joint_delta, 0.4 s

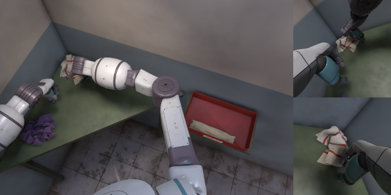R joints 103 20 -89 67 51 -67 54, 929 -51 25, -11 -13 -99, 99 -2 -11, 30, tips 21 33 153, 30 84 155, 6 83 155. L joints 104 45 -85 97 62 -61 41, 813 142 112, -7 0 -100, -95 30 7, 31, tips 21 -32 153, 30 -83 154, 6 -83 154. Torso joints 452. Base. Camera 111 -87 1286, 40 -16 -90, -38 -92 0

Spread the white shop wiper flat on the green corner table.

R492544502572496495501501t500500500i500500500m500500500 L500499500499500500499501t500500500i500500500m500500500 B500500500
